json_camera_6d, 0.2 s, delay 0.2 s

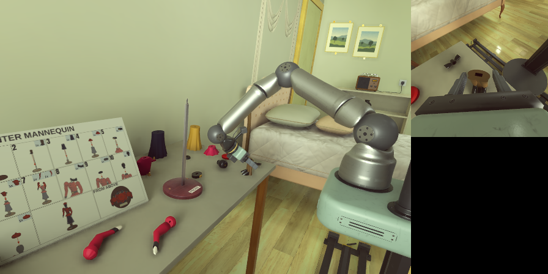R 199 116 1180, 69 57 46, 35 30 -89, 60. Base. Camera 487, 7 -95 -29
{"arm": {"position": [0.199, 0.116, 1.180], "rotation": [0.638, -0.770, -0.006, 0.349, 0.295, -0.889], "gripper": 0.060}, "base": [0.000, 0.000, 0.000]}

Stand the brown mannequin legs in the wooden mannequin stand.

{"arm": {"position": [0.200, 0.110, 1.178], "rotation": [0.636, -0.772, -0.001, 0.357, 0.295, -0.886], "gripper": 0.043}, "base": [0.000, 0.000, 0.000]}
